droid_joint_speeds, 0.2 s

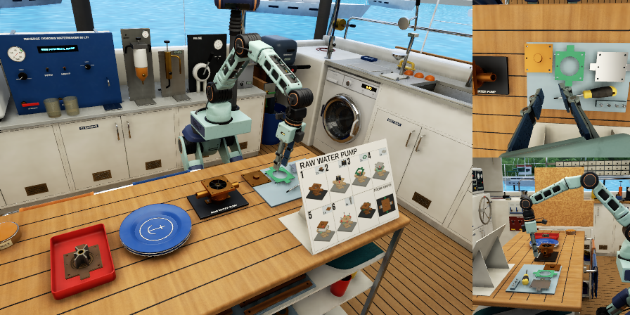R joints -2 37 3 78 -4 73 -11, 567 22 126, -13 -5 -99, -29 96 -1, 40. Torso joints 237. Base. Camera 1389 -648 745, -75 43 -50, 47 88 5

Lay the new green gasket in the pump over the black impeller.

[-0.34, -0.20, -0.11, 0.62, 0.20, -0.87, 1.10, 0.71, 0.000, 0.000, 0.000, 0.00]
